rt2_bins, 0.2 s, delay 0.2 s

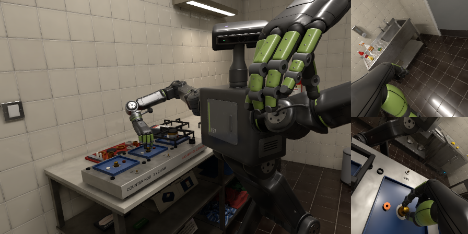R 223 -446 958, 0 2 -100, -17 99 2, 0, tips 6 38 125, 25 56 126, 7 45 72, -10 41 63, -22 40 57. L 324 427 1302, 0 0 -100, -100 0 0, 96, tips 15 12 123, 21 -106 124, 4 -106 125, -13 -107 122, -28 -104 102. Base. Camera 598 635 1350, -44 -87 -21, -88 46 -6

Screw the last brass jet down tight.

0 128 128 128 128 128 128 255 130 128 128 126 128 128 128 128 128 128 128 128 128 128 128 128 128 128 128 128 128 0 128 128 128 128 128 128 128 128 128 128 128 128 128 128 128 128 128 128
